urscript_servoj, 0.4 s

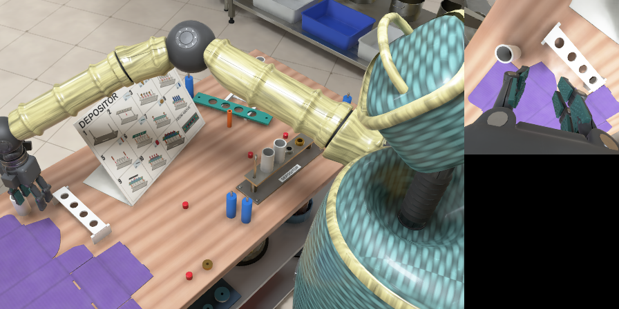R joints 105 11 53 65 -60 -69 -54, 925 -13 128, -1 -1 -100, -99 -12 1, 56. Torso joints 660. Base. Camera 149 498 1106, 26 -64 -72, -92 -39 2
servoj([1.8397, 0.1962, 0.9275, 1.1345, -1.0477, -1.1961, -0.9424])
rq_move(128)
set_torso([0.660])
set_base([0.000, 0.000, 0.0000])

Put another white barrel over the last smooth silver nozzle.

servoj([1.7123, 0.0777, 0.9539, 0.7390, -1.0225, -1.2944, -1.1672])
set_torso([0.661])
set_base([0.000, 0.000, 0.0002])
